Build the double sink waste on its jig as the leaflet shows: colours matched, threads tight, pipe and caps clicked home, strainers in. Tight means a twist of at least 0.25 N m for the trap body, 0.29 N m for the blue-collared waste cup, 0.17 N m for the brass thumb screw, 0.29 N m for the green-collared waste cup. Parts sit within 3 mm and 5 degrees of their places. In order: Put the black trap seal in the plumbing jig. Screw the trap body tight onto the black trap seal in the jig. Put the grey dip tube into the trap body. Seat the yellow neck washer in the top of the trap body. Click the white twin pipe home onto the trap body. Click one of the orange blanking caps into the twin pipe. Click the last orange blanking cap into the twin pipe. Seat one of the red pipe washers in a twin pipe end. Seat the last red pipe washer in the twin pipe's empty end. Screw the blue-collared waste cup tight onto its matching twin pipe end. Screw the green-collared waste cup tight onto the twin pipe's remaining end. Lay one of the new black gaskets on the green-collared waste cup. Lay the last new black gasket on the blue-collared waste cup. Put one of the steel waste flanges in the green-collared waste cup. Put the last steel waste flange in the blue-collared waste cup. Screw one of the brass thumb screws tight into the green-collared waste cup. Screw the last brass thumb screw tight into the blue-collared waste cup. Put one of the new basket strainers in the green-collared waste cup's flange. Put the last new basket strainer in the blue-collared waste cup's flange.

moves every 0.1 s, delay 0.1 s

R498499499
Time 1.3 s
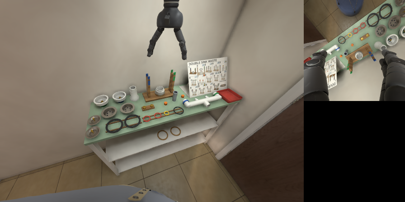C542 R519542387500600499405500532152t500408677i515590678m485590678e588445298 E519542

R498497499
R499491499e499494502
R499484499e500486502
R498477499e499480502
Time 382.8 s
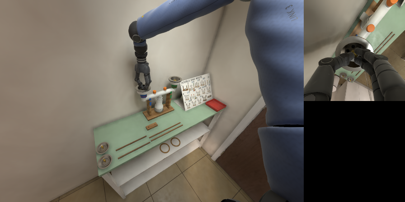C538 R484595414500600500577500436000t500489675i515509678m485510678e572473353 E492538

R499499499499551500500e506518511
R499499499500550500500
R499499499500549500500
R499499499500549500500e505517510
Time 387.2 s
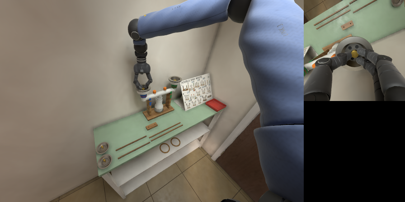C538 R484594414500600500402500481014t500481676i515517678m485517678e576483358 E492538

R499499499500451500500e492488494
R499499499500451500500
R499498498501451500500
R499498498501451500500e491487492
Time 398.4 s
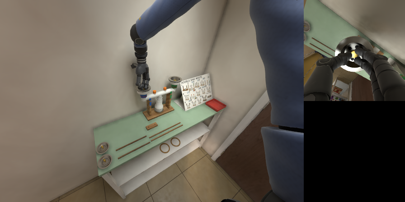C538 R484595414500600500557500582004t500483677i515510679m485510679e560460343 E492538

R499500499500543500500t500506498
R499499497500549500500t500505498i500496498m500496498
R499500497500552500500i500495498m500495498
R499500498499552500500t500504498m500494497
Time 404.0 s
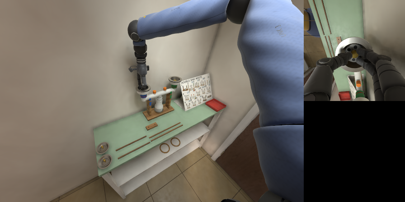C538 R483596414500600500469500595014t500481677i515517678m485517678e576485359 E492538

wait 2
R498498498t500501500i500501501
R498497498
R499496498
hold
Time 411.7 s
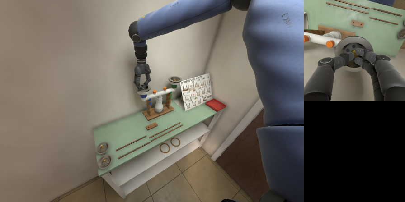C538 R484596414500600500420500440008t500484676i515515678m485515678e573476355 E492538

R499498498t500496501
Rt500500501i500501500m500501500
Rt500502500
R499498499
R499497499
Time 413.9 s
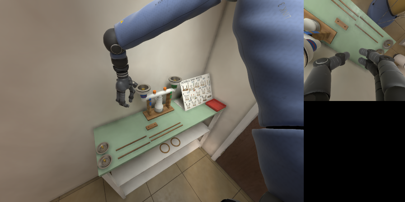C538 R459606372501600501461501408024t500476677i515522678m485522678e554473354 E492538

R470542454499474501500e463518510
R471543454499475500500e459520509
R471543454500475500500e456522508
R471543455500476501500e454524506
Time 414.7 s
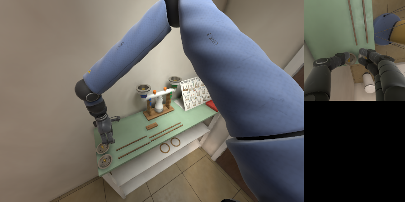C538 R434644333501600500532500405024t500476677i515522678m485522678e512491356 E492538

R475534460500487501500
R482525470500492501500
R488516479
R494507490500499501500
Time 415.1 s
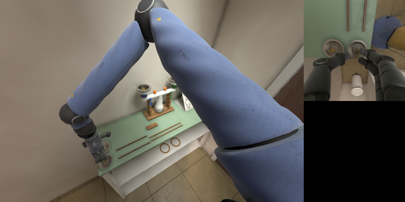C538 R425658318501600500547500412024t500476677i515522678m485522678e498501354 E492538

R498502496
hold
hold
hold
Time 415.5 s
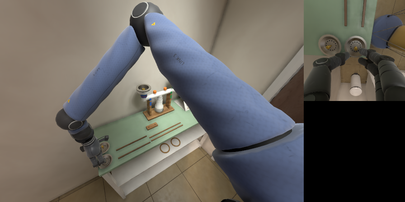C538 R424659316500600500547500412024t500476677i515522678m485522678e497501354 E492538

hold
hold
R502510498e503516509
R503520498e504533516
R502523499e503534515
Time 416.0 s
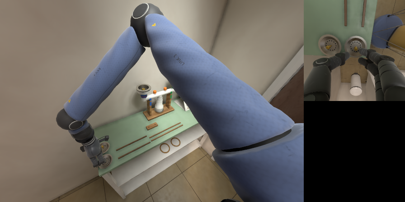C538 R424662316500600500547500412024t500476677i515522678m485522678e498508358 E492538

R501519499500500500500e503529512
R500510498e503519508
R500502498
hold
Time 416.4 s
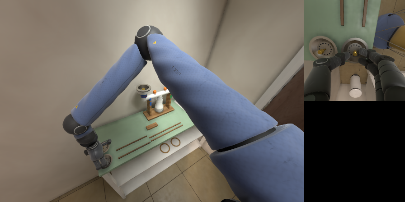C538 R425669316500600499547500412024t500476677i515522678m485522678e498516360 E492538

hold
hold
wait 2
Rt500505500i500495500m500496500
hold
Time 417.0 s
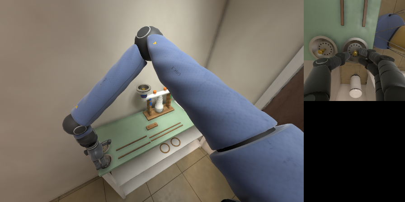C538 R425669316500600500547500412024t500476677i515522678m485522678e498516360 E492538

Rt500505500m500496500
Rt500505500i500495500m500496500
Rt500505500i500495500m500496500
Rt500505500i500495500m500496500
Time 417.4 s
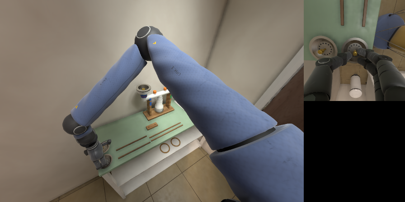C538 R425669316500600500547500412012t500482677i515516678m485517678e498516360 E492538

Rt500505500i500495500m500495500
Rt500501500i500499500
Rm500495500
Ri500500499m500495500
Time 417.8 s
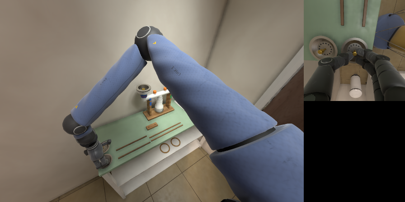C538 R425669316500600500547500412005t500485677i515514679m485513678e498516360 E492538

Rm500495500
Rt500503499i500498499m500500499
Rt500505498i500495499m500499499
Rm500500499
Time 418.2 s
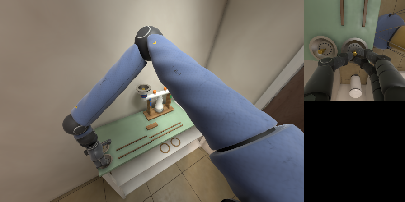C538 R425669316500600500547500412003t500486677i515514678m485509677e498516360 E492538

hold
hold
R500490499
R501481500
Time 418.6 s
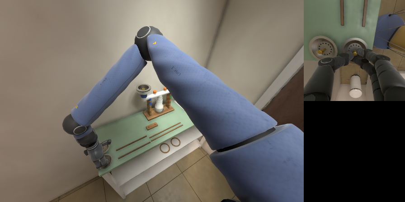C538 R425668316500600500547500412002t500487676i515514679m485508677e498515360 E492538

R509477506500499500500
R518476514500497500500
R529470524500495500500e540472506
R538464531500493500500e552465505
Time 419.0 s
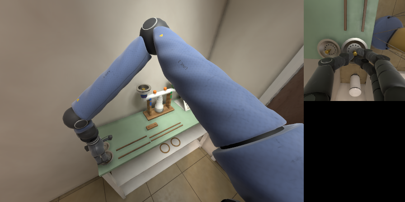C538 R430658320500600500550500413002t500487676i515514679m485508677e510505362 E492538

R542461535499491499500e559465504
R543461536500490499500e560467501
R543461537500489499500e560467497
R542462537500488499500e559469494
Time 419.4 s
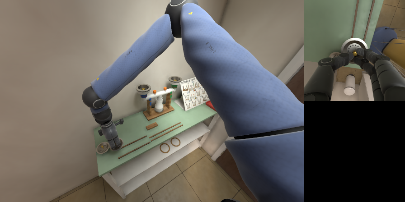C538 R448642336499600500561500421002t500487676i515514679m485508677e536490362 E492538

R542463538500488499500e557472491
R541464539500487499500e555474488
R541464539500486499500e553476486
R542465540500486499500e550478484
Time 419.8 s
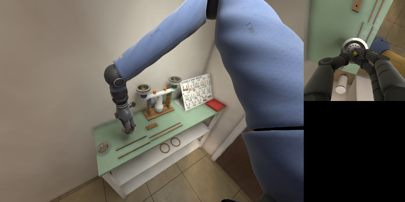C538 R466626353499600500576500435002t500487676i515514679m485508677e561478357 E492538

R542465541500486499500e546480483
R542466541500486499500e542482482
R542467541501485499500e538483481
R541468542501485499500e536489483
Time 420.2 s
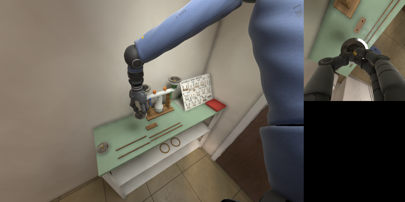C538 R485612371499600499588500452002t500487676i515514679m485508677e580469349 E492538

R541469542501485499500e539502491
R542470543501485499500e536506494
R542471545500486499500t500503499i500494498e533510497
R542472545500486499500e527509497
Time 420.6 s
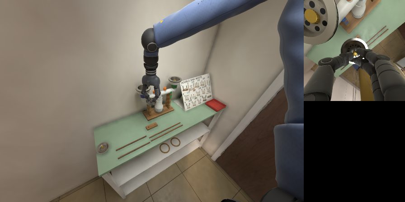C538 R503599390499600500596500473002t500487676i515514679m485508677e597471345 E492538

R541474545501486499500e523513500
R541475546501487498500e515508499
R541477547501488498500e506500497
R541479548501488499500e499496497
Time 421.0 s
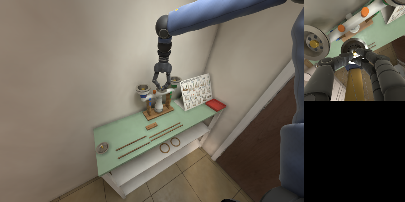C538 R522589411500600499600500493002t500487676i515514679m485508677e605472343 E492538

R541482549501489499500e495498501
R541486550501490499500e490501505
R538492548502492499500e487503509
R534497543502494498500e486508512
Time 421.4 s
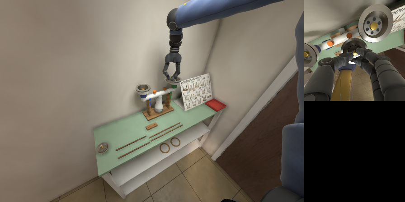C538 R540582432499600499600501509002t500487676i515514679m485508677e602472343 E492538

R525500533501496498500e491514514
R516502521501498499500e497518515
R507501510e500514510
R501500502
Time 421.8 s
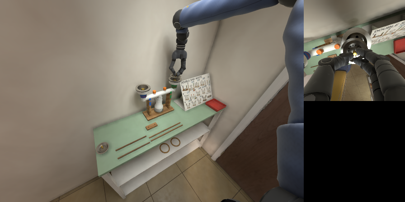C538 R551583445500600499599500515002t500487676i515514679m485508677e601477347 E492538

hold
hold
hold
hold
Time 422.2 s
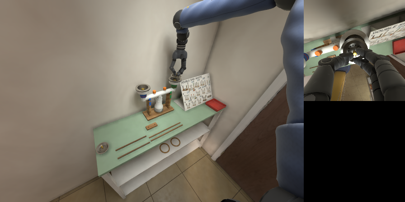C538 R551583446500600500599500515002t500487676i515514679m485508677e601477347 E492538

hold
hold
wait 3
R498498498
hold
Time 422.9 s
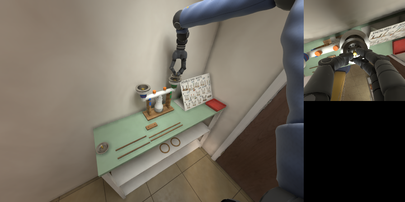C538 R551583446500600500599500514002t500487676i515514679m485508677e601477347 E492538

hold
hold
R498503501501500498500
R497508504503500497500
R496511504503500497500
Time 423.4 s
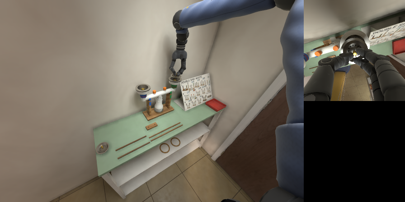C538 R550584446502600501599498514002t500487676i515514679m485508677e600477348 E492538

R497511502503500497500
R498510501
R499509500501500499500
R499505499
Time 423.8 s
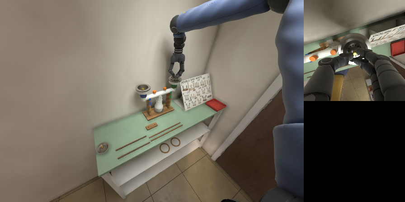C538 R550589448505600504599494514002t500487676i515514679m485508677e599479350 E492538

hold
hold
Rt500502499i500496498
Rt500501500i500499499
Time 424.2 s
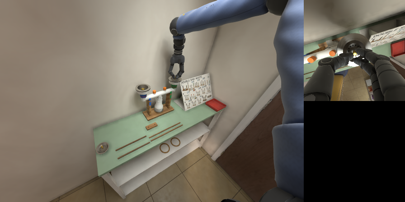C538 R550590448506600504599494514002t500487676i515514679m485508677e599479350 E492538

Rt500499500i500501500m500501500
Rt500498500i500502500m500503500
Rt500496500i500503500m500504500
Rt500495500i500504500m500505500
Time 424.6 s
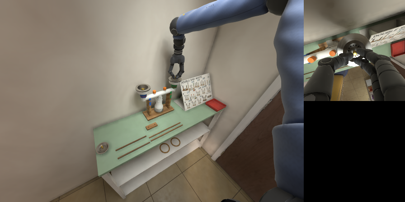C538 R550590448506600504599494514005t500485677i515515679m485510677e599479350 E492538

Rt500493500i500506500m500510501
Rm500509501
Rm500507501
hold
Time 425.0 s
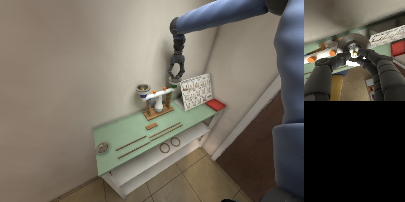C538 R550590448506600504599494514019t500478677i515521679m485519678e599479350 E492538

hold
Rm500501500
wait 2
R498490497t500499500i500501499m500501500
R496483494
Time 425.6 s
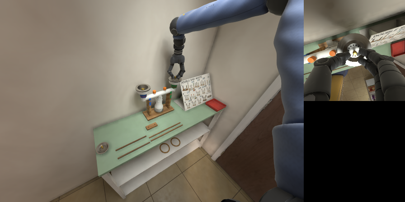C538 R549589448506600504599494514022t500477677i515522678m485521678e599479349 E492538

R490483482500501500500m500501500
R482490468500503500500t500499500
R474495456500505500500
R467498449500507501500
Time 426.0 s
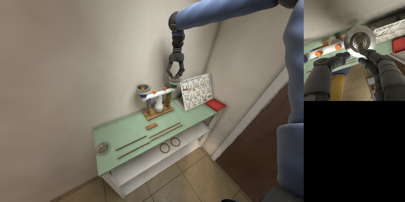C538 R543585436506600505599494510024t500476677i515523678m485522678e603475345 E492538

R462503446499508501500e507497495
R459507447499509501500
R456510449499511501500
R456514451499512501500
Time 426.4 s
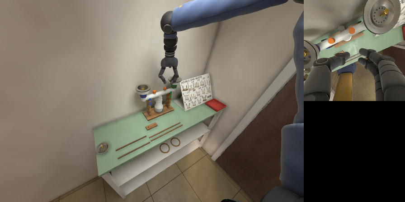C538 R526588414506600505600495496024t500476677i515523678m485522678e605474344 E492538

R455517453499512502500e490508511
R453520455499513502500e485510514
R452523457499513502500e480513517
R451526459499514502500e476516519
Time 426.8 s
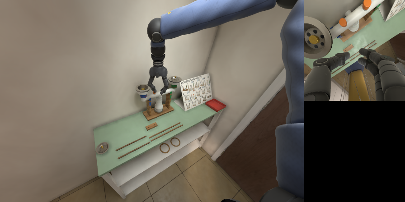C538 R507597395505600504597496477024t500476677i515523678m485522678e597477349 E492538

R451528462499514502500e471517521
R451530464499515502500e467520523
R450531467499515502500e464522523
R450533468499515502500e461525523
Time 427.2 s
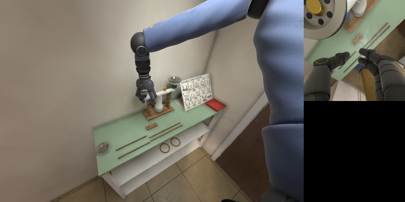C538 R486610379504600502590498456024t500476677i515523678m485522678e582483358 E492538

R450533470499515502500e458525521
R450534471500515502500
R449534472500514502500
R450535472500514502500
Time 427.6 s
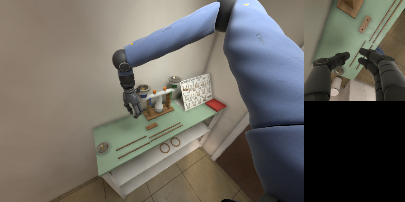C538 R465625367503600501578499438024t500476677i515523678m485522678e562494366 E492538

R450534473500514501500
R450534473499514501500e449531510
R449533473500513502500e450531507
R449533472500512502500e449532504
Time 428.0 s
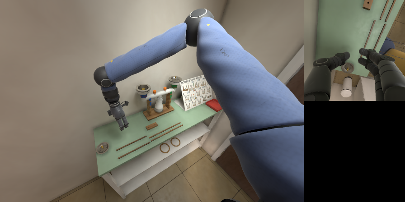C538 R443640356502600500563499423024t500476677i515523678m485522678e539507370 E492538

R449532472500510501500
R449530471500509501500
R452527472500508501500
R459523474500507501500
